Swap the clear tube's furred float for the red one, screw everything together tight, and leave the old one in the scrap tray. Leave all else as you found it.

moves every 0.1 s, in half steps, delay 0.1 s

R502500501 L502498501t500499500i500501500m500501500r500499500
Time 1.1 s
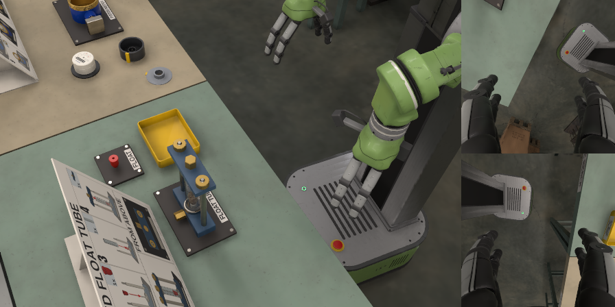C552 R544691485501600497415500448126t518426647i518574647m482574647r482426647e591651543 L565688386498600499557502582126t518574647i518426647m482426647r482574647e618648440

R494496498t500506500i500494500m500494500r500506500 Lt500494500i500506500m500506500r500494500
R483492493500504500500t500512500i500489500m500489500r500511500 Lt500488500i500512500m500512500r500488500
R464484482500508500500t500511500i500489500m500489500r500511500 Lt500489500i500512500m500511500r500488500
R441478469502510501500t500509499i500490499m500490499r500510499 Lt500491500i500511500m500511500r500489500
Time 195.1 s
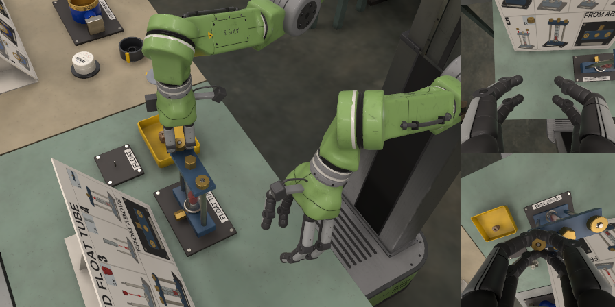C552 R479690409500600500509500400000t519495646i518502645m482506647r482499645e532647462 L527682353468592478459508591050t519533646i518467647m482467647r482533647e608647408

R500498503500618500500
R500498503500618500500
R500498503499618502500
R500498503499618502500
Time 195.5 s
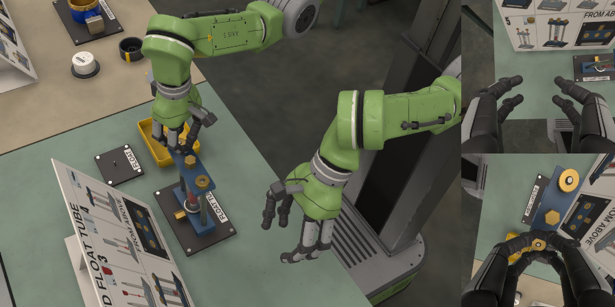C552 R479690409500600501440501420000t519495646i518502645m482506647r482499645e531649461 L527682353468592478459508591050t519533646i518467647m482467647r482533647e608647408

R502498504500618500500
R500498503500594500500
R500500503500550500500
hold
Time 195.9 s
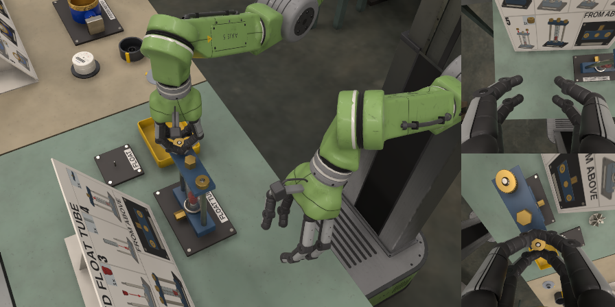C552 R479690409500600501400500495000t519495646i518502645m482506647r482499645e531650461 L527682353468592478459508591050t519533646i518467647m482467647r482533647e608647408

R502498504
Rt499512494i500487493m500481490r500513493
Ri500486493r500514493
R500498503500496500500t499510495i500488494m500483491r500512494
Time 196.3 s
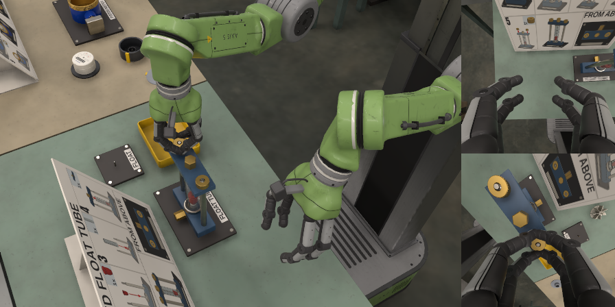C552 R479690409500600501400500502000t519495646i518502645m482506647r482499645e531650461 L527682353468592478459508591050t519533646i518467647m482467647r482533647e608647408

R502498504500488500500t499503498i500497498m500493495r500502498
R502498504500462500500t500495500i500508501m500503498r500492501
R502496504500424500500t500492501i500512502m500508500r500488502
R502494504498394499500t500490501i500512502m500510501r500488502
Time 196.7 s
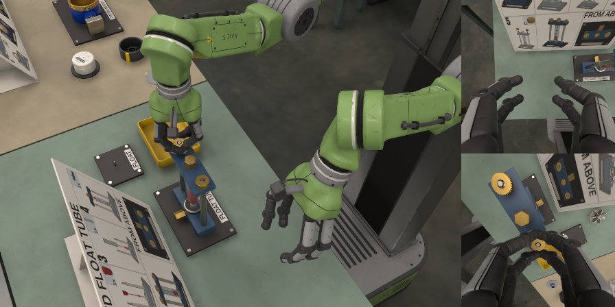C552 R479690409500600501400500496000t519495646i518502645m482505646r482498645e531650461 L527682353468592478459508591050t519533646i518467647m482467647r482533647e608647408

R502496504498382499500t500493501i500510502m500508502r500491502
R500498503500382500500t500498500i500503500m500503500r500497500
R502498501500382500500t500501500
R503498500500380500500i500498500m500499500r500501500
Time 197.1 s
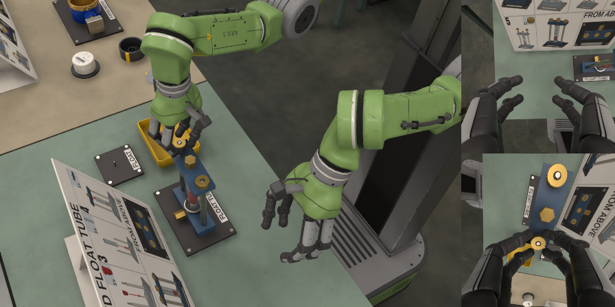C552 R479690409500600500429500430014t519485647i518515647m482514647r482485647e531649461 L527682353468592478459508591050t519533646i518467647m482467647r482533647e608647408

R502498501500380500500i500499500r500501500
R502500504500382500500
R502498504500382500500
R502498504500382500500
